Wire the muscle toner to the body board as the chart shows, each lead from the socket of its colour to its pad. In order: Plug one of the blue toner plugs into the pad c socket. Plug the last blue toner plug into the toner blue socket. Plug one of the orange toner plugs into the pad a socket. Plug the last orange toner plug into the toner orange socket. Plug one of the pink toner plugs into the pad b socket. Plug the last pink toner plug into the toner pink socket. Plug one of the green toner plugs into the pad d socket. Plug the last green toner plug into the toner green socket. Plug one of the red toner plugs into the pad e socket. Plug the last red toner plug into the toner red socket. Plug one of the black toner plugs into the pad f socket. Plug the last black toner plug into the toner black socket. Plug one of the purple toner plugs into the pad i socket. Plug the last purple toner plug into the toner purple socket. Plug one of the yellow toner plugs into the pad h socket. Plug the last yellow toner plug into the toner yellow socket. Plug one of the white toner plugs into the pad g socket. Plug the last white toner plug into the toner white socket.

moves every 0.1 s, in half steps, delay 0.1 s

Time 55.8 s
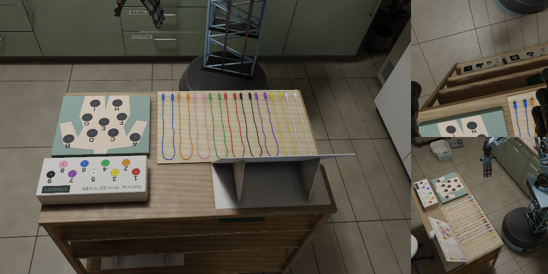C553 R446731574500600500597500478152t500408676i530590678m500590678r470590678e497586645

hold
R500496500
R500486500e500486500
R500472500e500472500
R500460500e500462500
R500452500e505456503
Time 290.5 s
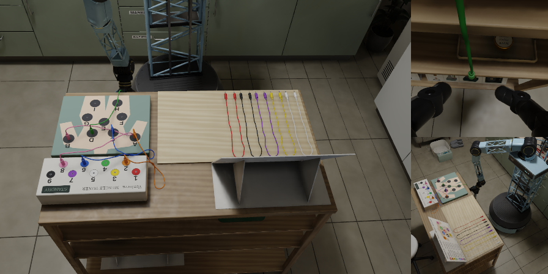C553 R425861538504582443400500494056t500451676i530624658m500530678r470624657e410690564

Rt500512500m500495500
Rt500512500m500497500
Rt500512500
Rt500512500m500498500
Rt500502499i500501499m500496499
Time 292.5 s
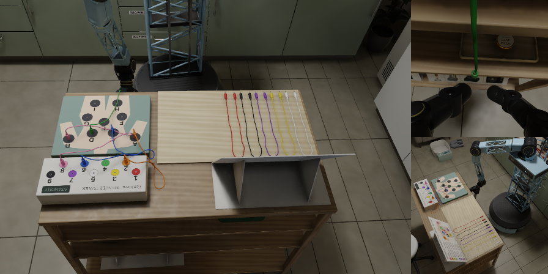C553 R426861539504581442400500494020t500477676i530622659m500520678r470624657e410691564

R502498498496500501500
R502500498496500501500
hold
R500500498498500498500
R500498498496500499500
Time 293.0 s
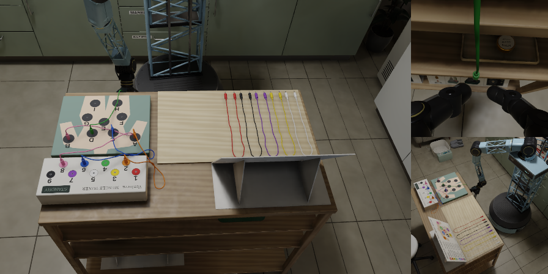C553 R427861539504580440400500494020t500477676i530622659m500520678r470624657e409692565

R502500500496500499500
R502500500
R500500498496502501500
hold
R502500500496500499500
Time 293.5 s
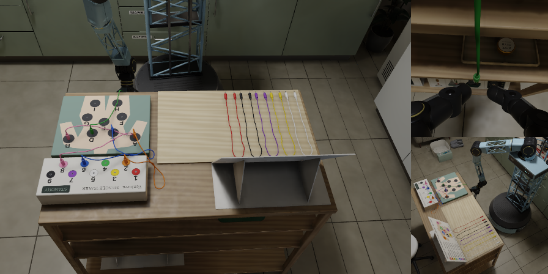C553 R427860538504578437400501494020t500477676i530622659m500520678r470624657e408693566

hold
R500500500498500498500
R502500498496500499500
hold
R502500500496500501500
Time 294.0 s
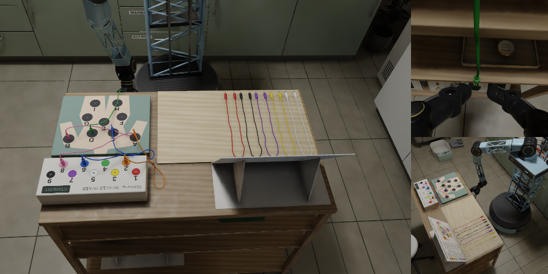C553 R427860538505576435400502494020t500477676i530622659m500520678r470624657e407695568

hold
R500500498498500498500
R499500496496500499500
hold
R502500500498500498500
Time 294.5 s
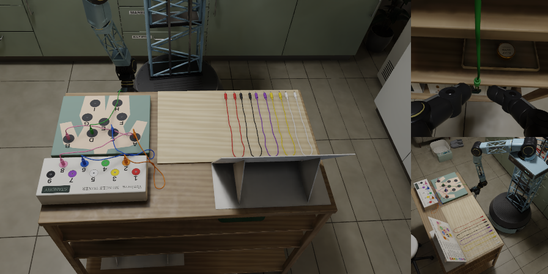C553 R427860537505574433400502494020t500477676i530622659m500520678r470624657e407696569

R502500500496500499500
R502500500
R502500500496500501500
R502500498
R500500500498500498500
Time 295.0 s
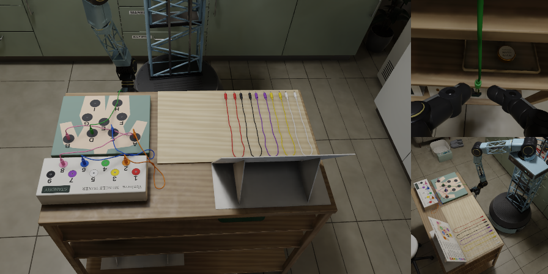C553 R428860537505572431400502494020t500477676i530622659m500520678r470624657e406697570

R500498498496500499500
R502500498
R502500498498500500500
R502500498496500499500
hold
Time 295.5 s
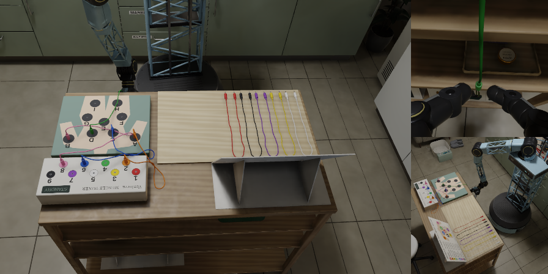C553 R428860536506570429400502494020t500477676i530622659m500520678r470624657e405699571

Re491504510
hold
hold
hold
R501504496e488504512
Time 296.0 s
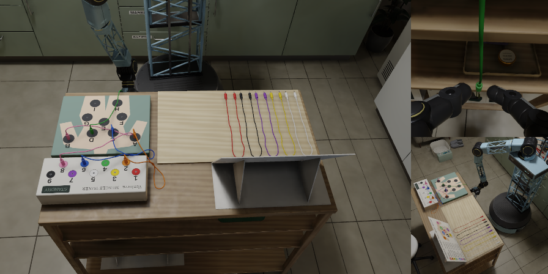C553 R428860536506569428400503494020t500477676i530622659m500520678r470624657e404700573

R501506492e483506519
R499504496e490504512
Re497502505
hold
R500500500
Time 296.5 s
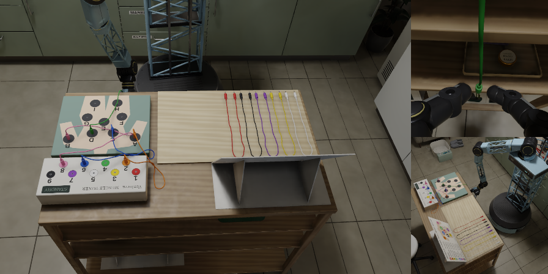C553 R428861535506569428400502494020t500477676i530622659m500520678r470624657e402700575

hold
R500498500e498498498
Re495498497
Re495500493
Re493500493
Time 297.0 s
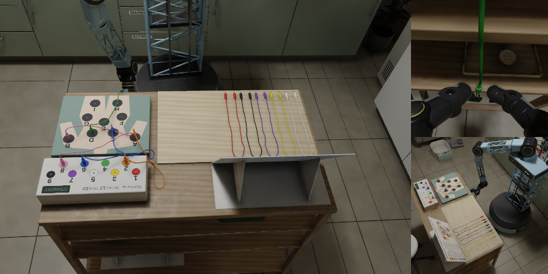C553 R428861535506569428400503494020t500477676i530622659m500520678r470624657e402700575

Re491502493
Re493502493
Re493502495
R500500498500500500500e495502497
R500502498e496504499
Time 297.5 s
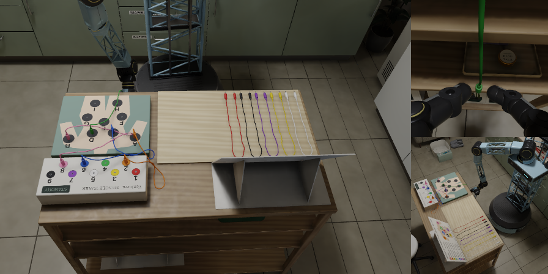C553 R428861535506569428400502494020t500477676i530622659m500520678r470624657e399701573

hold
hold
hold
hold
R501510492
R501518484
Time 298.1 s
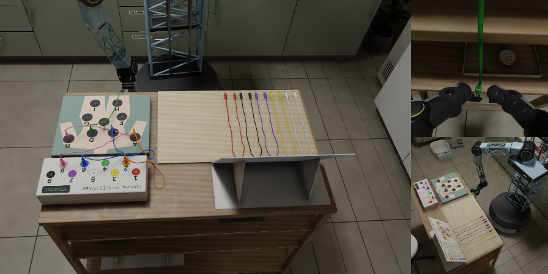C553 R428861535506569428400502494020t500477676i530622659m500520678r470624657e399702573

R503520481502502502500
R501518484
R500512488
R499506494
R500502498
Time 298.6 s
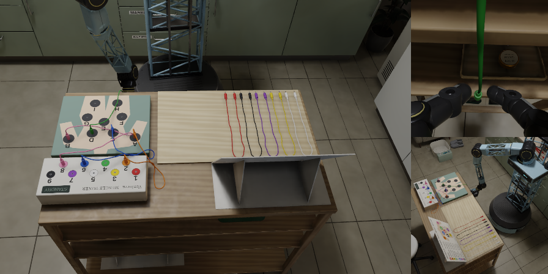C553 R428866531505570428400502495020t500477676i530622659m500520678r470624657e402705572

hold
Rt500502500i500502498m500498500
Rt500505500m500495500
hold
Rt500505500m500495500
Rt500505500m500495500
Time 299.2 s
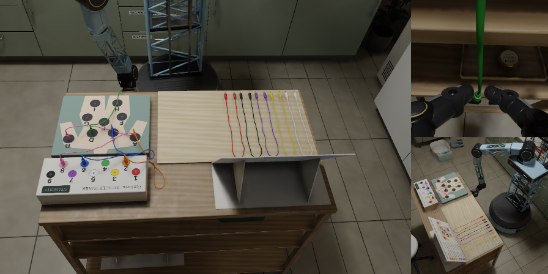C553 R428866530505570429400502495011t500481676i530621660m500516678r470624657e402705572

Rt500505500m500495500
Rt500505500m500495500
Rt500505500m500495500
Rt500502499m500496498
Rt500504498i500501499m500492496r500495504
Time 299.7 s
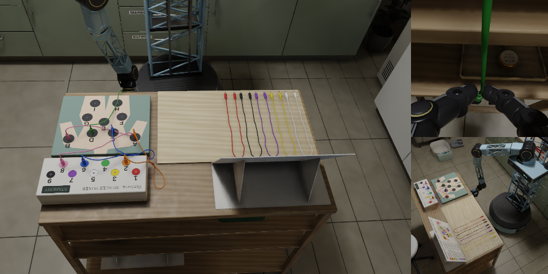C553 R428866530505570429400502495003t500486676i530621660m500512679r470624657e402705572

Rt500508496i500496504m500487494r500493506
Rt500509497i500492506m500487495r500492506
Ri500491507r500492506
Ri500492506r500492506
Ri500492505m500487495r500492505
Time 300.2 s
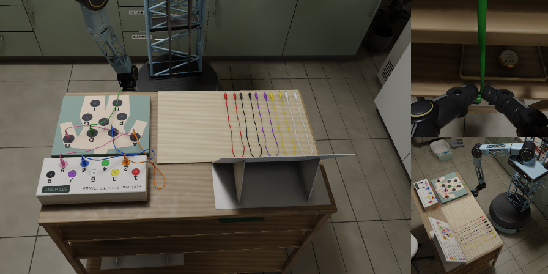C553 R428866530505570429400502495001t500487676i530612667m500511678r470614665e402705572

Ri500495503r500492505
R501496504i500496502r500492505
R499492508i500494503r500492505
R498486514r500492504
R499482520i500494503r500492504
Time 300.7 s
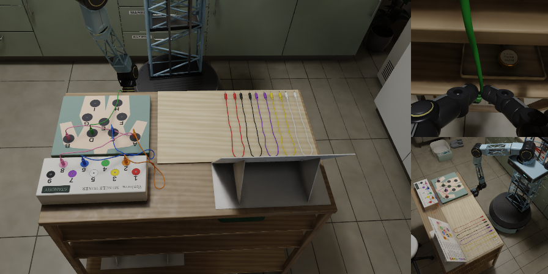C553 R428865532505570429400502495001t500487676i530603673m500511678r470602672e401704572

R498476527i500494503r500493504
R498470535
R496462539i500495502r500497502
R494454537
R491446534
